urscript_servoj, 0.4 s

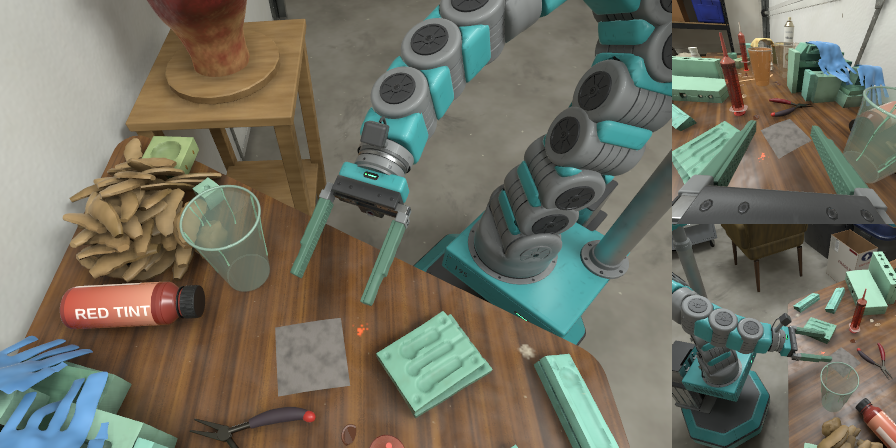R joints 41 -7 16 35 54 12 84, 485 -51 824, 88 34 -33, 34 -94 -5, 80. Torso joints 191. Camera 617 145 1258, -35 -47 -81, -73 68 -8
servoj([0.7113, -0.1220, 0.2753, 0.6026, 0.9464, 0.2023, 1.4709])
rq_move(0)
set_torso([0.191])

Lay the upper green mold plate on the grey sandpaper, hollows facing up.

servoj([0.3419, -0.1488, 0.2962, 0.6216, 1.0759, 0.0201, 1.5806])
